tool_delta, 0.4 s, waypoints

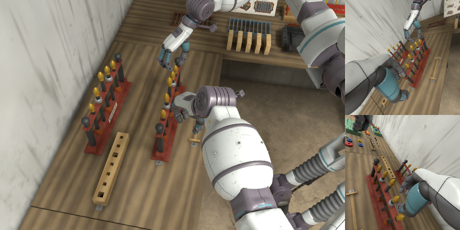R 7 893 1005, -2 100 -1, -87 -2 -48, 35, tips 21 31 153, 35 86 154, 8 88 154. L 53 838 652, 0 100 0, 62 0 -78, 45, tips 21 -25 153, 34 -91 155, 9 -91 154. Camera 1172, 0 77 63, 100 0 0

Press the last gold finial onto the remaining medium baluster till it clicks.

R469407467501500500510t501494500i500505500m501504500 L501500499500500500501t500500500i500500500m500500500
